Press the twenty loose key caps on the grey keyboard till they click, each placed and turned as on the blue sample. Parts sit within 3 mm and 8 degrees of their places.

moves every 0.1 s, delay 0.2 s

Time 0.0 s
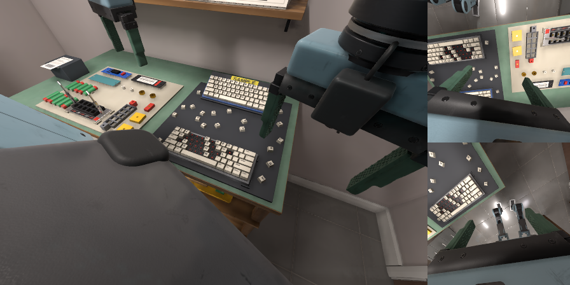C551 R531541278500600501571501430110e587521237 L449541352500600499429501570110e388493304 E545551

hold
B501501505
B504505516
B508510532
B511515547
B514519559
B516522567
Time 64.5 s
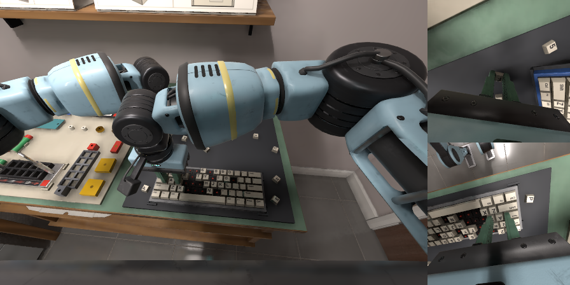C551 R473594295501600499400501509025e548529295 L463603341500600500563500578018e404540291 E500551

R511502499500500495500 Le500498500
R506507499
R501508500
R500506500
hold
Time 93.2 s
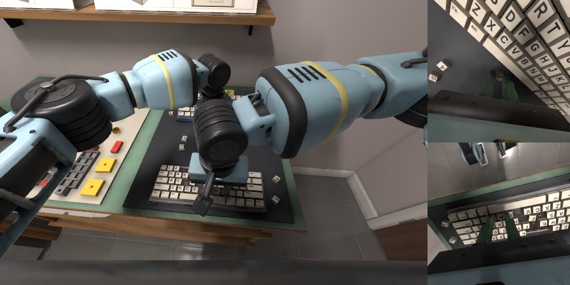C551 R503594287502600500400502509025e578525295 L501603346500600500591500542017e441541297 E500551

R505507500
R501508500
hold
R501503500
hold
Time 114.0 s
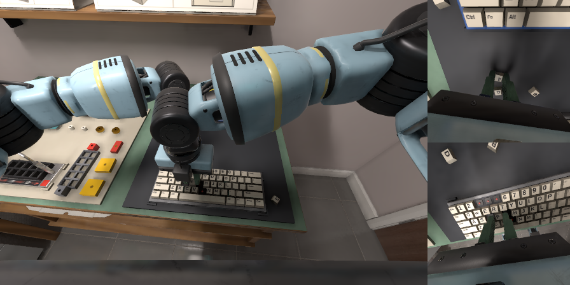C551 R486593293500600500600500491019e561519295 L476603335499600501595501468018e411540293 E500551

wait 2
R495499500501500502500e499496499
R490499500501500504500
R488500500500500505500
R489502501500500505500
R493503501
R497504500
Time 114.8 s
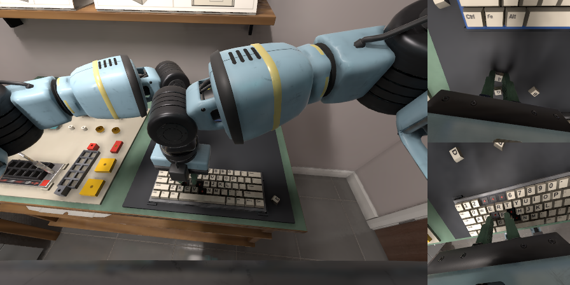C551 R483592293496600501600504491025e560519295 L476603335499600501595501468018e411540293 E500551

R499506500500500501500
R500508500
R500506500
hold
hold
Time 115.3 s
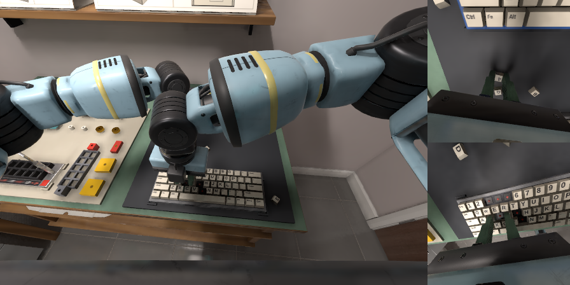C551 R481594294492600501599508491025e560521295 L476603335499600501595501468018e411540293 E500551

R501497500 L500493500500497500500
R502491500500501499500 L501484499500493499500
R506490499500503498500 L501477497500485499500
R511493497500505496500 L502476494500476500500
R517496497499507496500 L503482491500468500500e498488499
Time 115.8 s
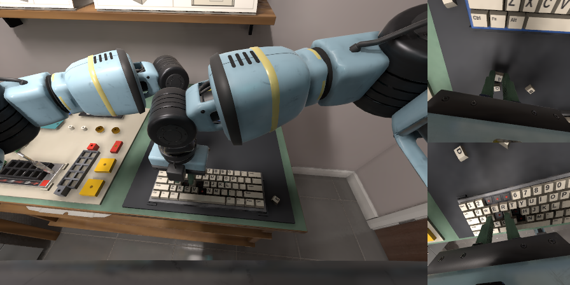C551 R481592294493600501599507490025e560520295 L477599335500600501597500475018e411539293 E500551

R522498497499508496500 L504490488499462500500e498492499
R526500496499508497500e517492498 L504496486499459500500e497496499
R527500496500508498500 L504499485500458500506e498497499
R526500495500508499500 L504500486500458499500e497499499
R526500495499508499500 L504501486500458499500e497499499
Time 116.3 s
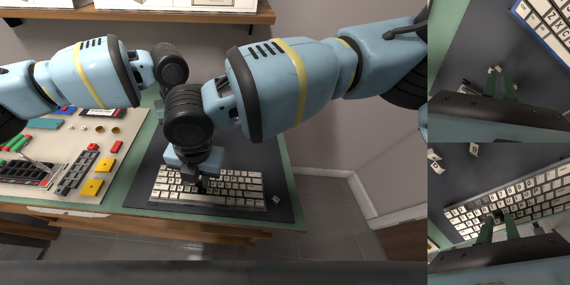C551 R491591292499600500598501478025e566516294 L478592329500600500595500532014e410534293 E500551

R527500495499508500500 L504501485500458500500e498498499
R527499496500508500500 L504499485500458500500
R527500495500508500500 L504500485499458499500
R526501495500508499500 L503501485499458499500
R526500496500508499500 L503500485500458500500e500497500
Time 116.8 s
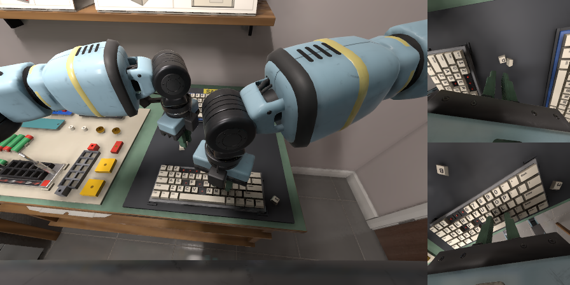C551 R506591289500600500593500462025e579514292 L480592321500600501538499592014e408534292 E500551

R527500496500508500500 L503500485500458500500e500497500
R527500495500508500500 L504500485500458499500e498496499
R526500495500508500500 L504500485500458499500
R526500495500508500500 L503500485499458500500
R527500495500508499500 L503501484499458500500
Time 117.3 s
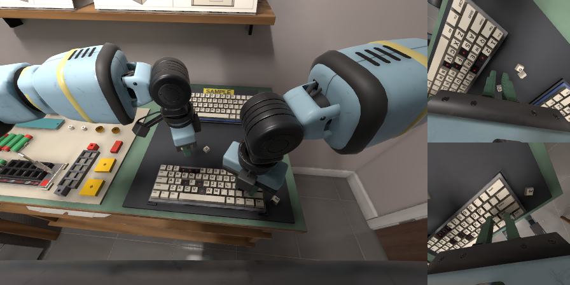C551 R521591287500600500586500449025e593513287 L482592313500600501462499593014e407533292 E500551

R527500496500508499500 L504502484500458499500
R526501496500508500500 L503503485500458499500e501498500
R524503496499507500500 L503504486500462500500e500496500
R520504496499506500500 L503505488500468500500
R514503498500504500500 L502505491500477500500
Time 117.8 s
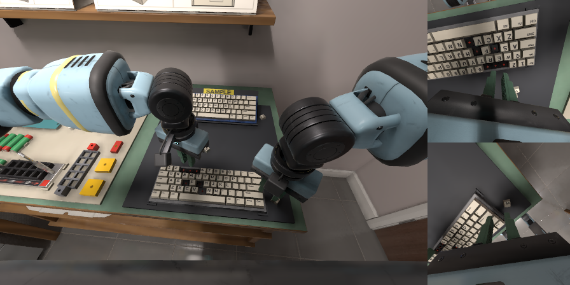C551 R535591284500600500577500437025e608514280 L484593305500600501408500540014e407532292 E500551

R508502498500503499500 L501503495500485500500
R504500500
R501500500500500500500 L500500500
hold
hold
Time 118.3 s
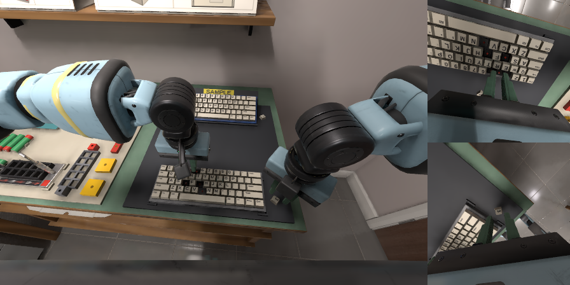C551 R541593284500600500573500432025e614515276 L485595301499600501401499510014e408533292 E500551

hold
L498493505500500499511
L496486512
L493485524500499500500
L491489535
L489494545
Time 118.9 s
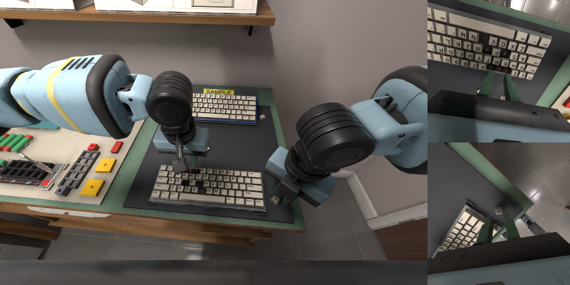C551 R541593284500600500574500432025e614515276 L484592304500600501401500510025e407532292 E500551

L487498549
L488500547
L489500541
L492500529
L496500518
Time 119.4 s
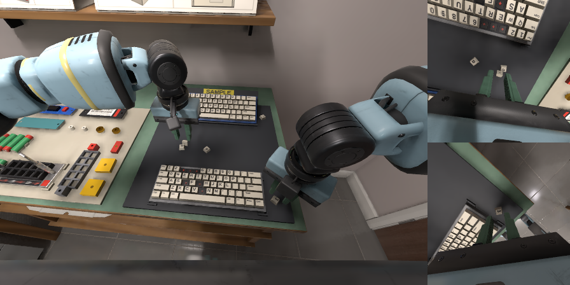C551 R541593284500600500574500432025e614515276 L478589326500600500400500510025e408532292 E500551

L498500508
hold
hold
hold
hold
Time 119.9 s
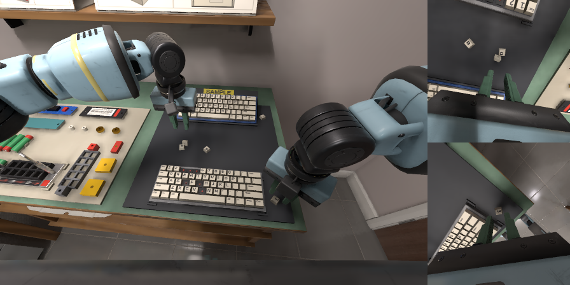C551 R541593284500600500574500432025e614515276 L476589335500600500400500510025e410533293 E500551

L502503495500504500500
L503507489500508500500
L503506485500510500500
L503503486499509500500
L502501491497505501500
L501502497495502501500
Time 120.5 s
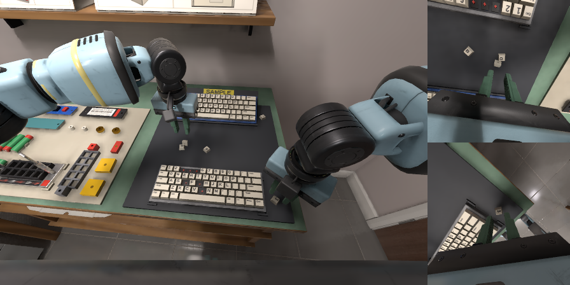C551 R541593284500600500574500432025e614515276 L477591332500600501402500519025e409534292 E500551

L500502500490500502500
L500503501485500504500
L500503501481500505500
L500504500479500505500
L500504500478500505500
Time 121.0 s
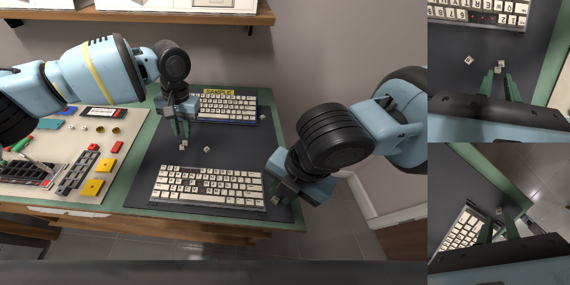C551 R541593284500600500574500432025e614515276 L477592329497599489403500524025e414536294 E500551

L500504500478500506500e545504506
L501504500480500505500e545503503
L501502500484500504500e542505501
L500503499488500503500e536500499
L499501500493500502500
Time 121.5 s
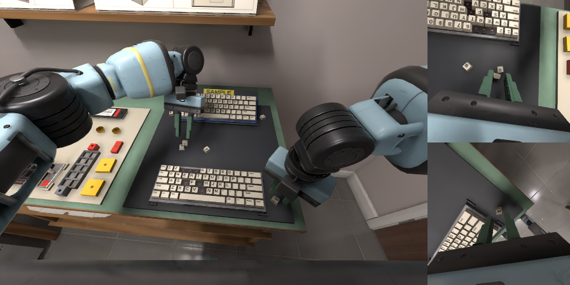C551 R541593284500600500574500432025e614515276 L477594329487585449403500524025e435539297 E500551

L499499502e514496499
hold
hold
hold
hold
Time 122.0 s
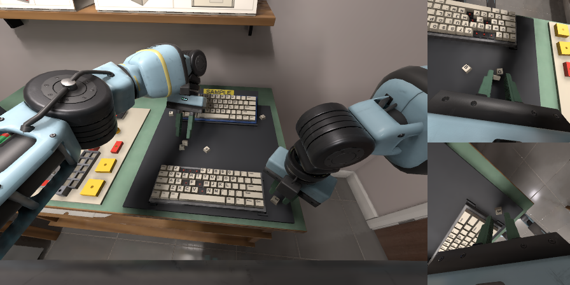C551 R541593284500600500574500432025e614515276 L477594330485578439403500524025e447539297 E500551

L500502499
L501504499
L501508500500501500500
L500511500
L500513500
L500513500500501500500
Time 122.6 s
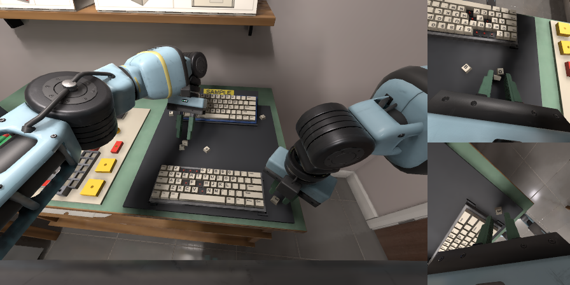C551 R541593284500600500574500432025e614515276 L477595329485578439403500524025e447540297 E500551

L500511500
L500508500
hold
hold
L500501500500500500489
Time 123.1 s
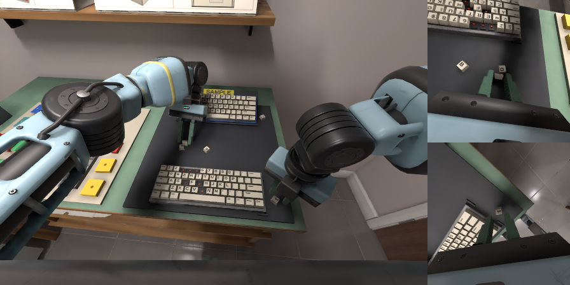C551 R541593284500600500574500432025e614515276 L477602329484578439403500526025e449543297 E500551

hold
hold
hold
L500499500
L500493500
L500486500
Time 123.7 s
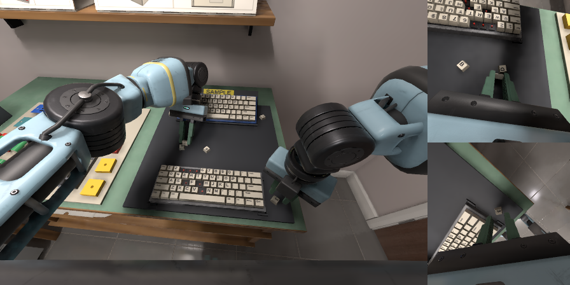C551 R541593284500600500574500432025e614515276 L477602329484578439403500526017e449544297 E500551

L500483500
L500484500
L500490501503500500500
L502496501507500499500e483485502
L504499502513500496500e470478501
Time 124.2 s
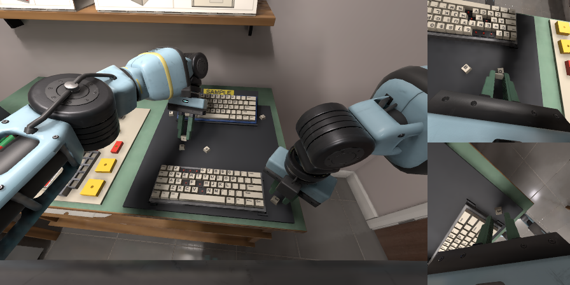C551 R541593284500600500574500432025e614515276 L477595329484578440403500526017e447540297 E500551

L507499502519500494500e461473499
L508499503524500493500
L509499503527499493500
L510499503528499492500
L510499503529500492500
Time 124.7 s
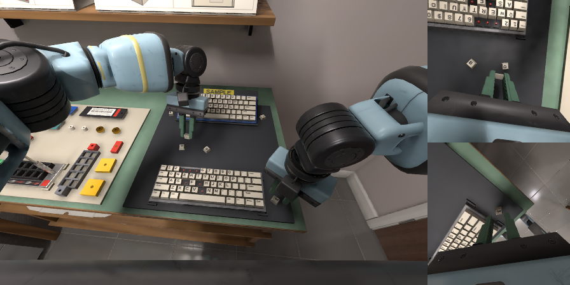C551 R541593284500600500574500432025e614515276 L480595331491594468403499526017e432528297 E500551

L510499503529501492500e474479490
L510499503529501492500
L510499503529500492500
L510500503529500492500
L509500502527501493500
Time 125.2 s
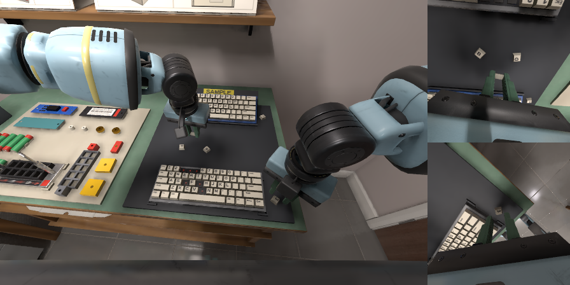C551 R541593284500600500574500432025e614515276 L485594332504599516403499525017e415517292 E500551

L508500502523501494500
L505499502517500496500
L503500502511499497500
L502503501506500498500e502502501
L501508500
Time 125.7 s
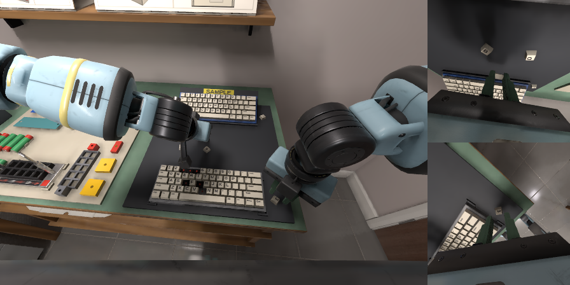C551 R541593284500600500574500432025e614515276 L489594333515581557403500526017e411517291 E500551

L500512500
L500515501
L500514501
L500509500
hold
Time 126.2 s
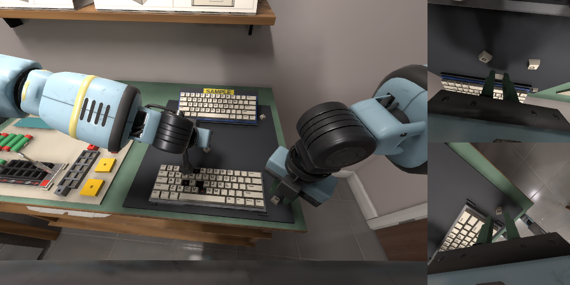C551 R541592284500600500574500432025e614515276 L490599333516578561403500526017e412520292 E500551

L500501500
hold
hold
L500500500500500500515
L500500500500500500508
hold
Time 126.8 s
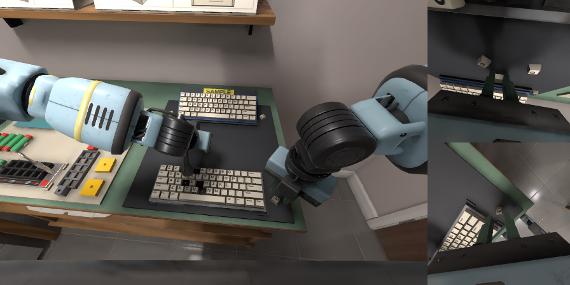C551 R541592284500600500574500432025e614515276 L490601334516578561403500526018e412522292 E500551

hold
hold
L500494500
L500487500
L500483500
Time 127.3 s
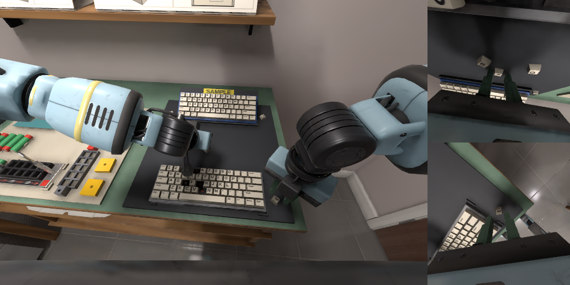C551 R541592284500600500574500432025e614515276 L490601333516578561403500526025e412522292 E500551

L500484499
L500489500498499501500
L500496500495500502500e505490499
L500499501490500503500
L499499501486500504500
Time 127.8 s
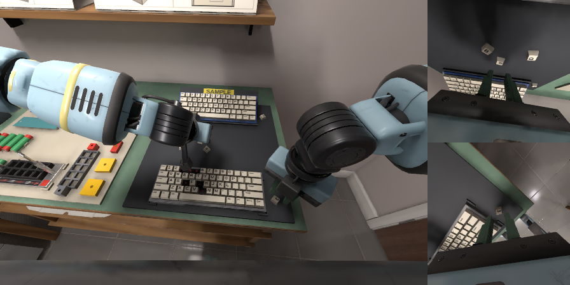C551 R541592284500600500574500432025e614515276 L490594333515579560403500525025e411517291 E500551

L500499500482500504500
L501499500479500505500
L500498501478500506500
L500499500478500506500
L500499499480500505500
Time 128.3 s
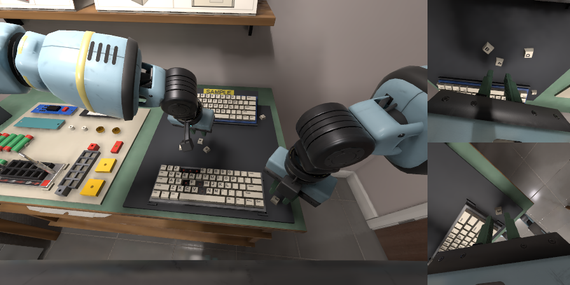C551 R541593284500600500574500432025e614515276 L490593334508594533403499526025e416514291 E500551

L501499499482500504500
L500500499487500503500
L500500500492500502500e510502502
hold
hold
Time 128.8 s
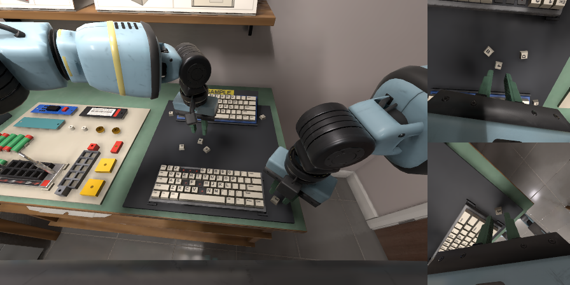C551 R541593284500600500574500432025e614515276 L490593333501600502403500526025e424519294 E500551

hold
hold
L500500500
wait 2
R500498500 L500499500
R500496500 L500499499
L500499498
L500501497
